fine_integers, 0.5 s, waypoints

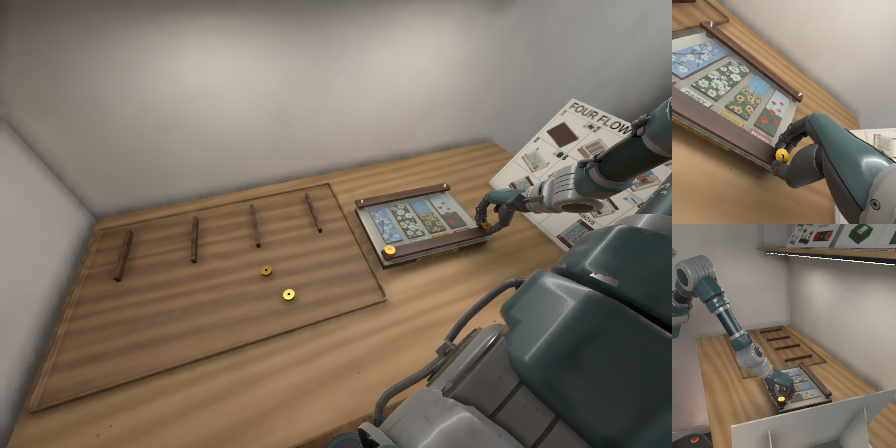R 246 -643 66, 1 2 -100, 92 -39 0, 16, tips 17 32 124, 24 62 125, 6 64 125, -10 43 56, -22 42 51. Base. Head -38 46. Camera 116 -53 558, 55 -42 -72, -61 -79 0
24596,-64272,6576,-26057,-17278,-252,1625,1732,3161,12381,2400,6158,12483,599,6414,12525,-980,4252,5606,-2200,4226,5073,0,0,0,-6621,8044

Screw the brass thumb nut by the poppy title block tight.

24438,-64690,6531,-28450,-13057,-67,139,1426,4215,12079,2263,5638,12357,560,5639,12223,-990,4251,5609,-2169,4234,5056,-12,-4,-4,-6615,8045
